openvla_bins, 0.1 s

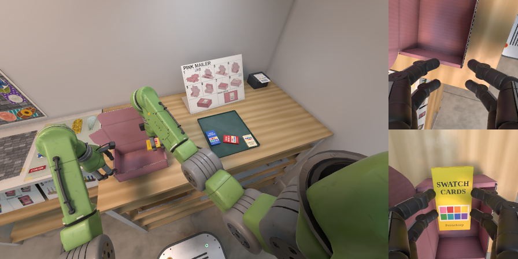R -172 57 732, 0 64 77, 29 73 -61, 50, tips 18 -33 146, 18 34 146, -18 34 146, -18 -32 146. L -348 150 625, 4 48 88, 48 76 -44, 40, tips 18 28 146, 18 -28 147, -18 -28 146, -18 28 147. Base. Head -19 50. Camera 1538, 0 -64 -77

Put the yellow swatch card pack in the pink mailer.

113 135 128 128 128 128 73 128 128 128 128 128 128 128 128 128 128 128 128 128 128 128 128 128 128 83 128 128 128 128 128 128 128 128 128 128 128 128 128 128 128 128 128
